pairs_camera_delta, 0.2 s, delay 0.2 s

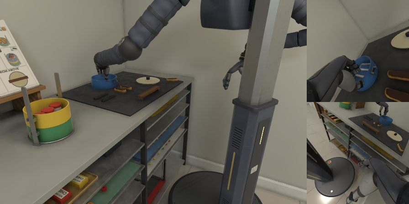R 456 -89 1186, 15 99 3, -97 14 19, 96, tips 15 -12 123, 21 106 124, 4 106 125, -13 107 122, -28 104 102. L -281 -150 1311, -7 71 70, 17 70 -69, 25, tips 15 -27 124, 21 -67 126, 4 -67 126, -13 -68 122, -28 -70 109. Base. Camera 1253, 0 -92 -39

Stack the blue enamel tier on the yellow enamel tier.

R: position x=+0 y=+0 z=+0 thumb thumb_x=+0 thumb_y=+0 thumb_z=+0 index index_x=+0 index_y=+0 index_z=+0 middle middle_x=+0 middle_y=+0 middle_z=+0 ring ring_x=+0 ring_y=+0 ring_z=+0 little little_x=+0 little_y=+0 little_z=+0 | L: position x=-1 y=+35 z=+15 thumb thumb_x=+0 thumb_y=+0 thumb_z=+0 index index_x=+0 index_y=+0 index_z=+0 little little_x=+0 little_y=+0 little_z=+0 | base forward=+0 left=+0 turn_left=+0.0
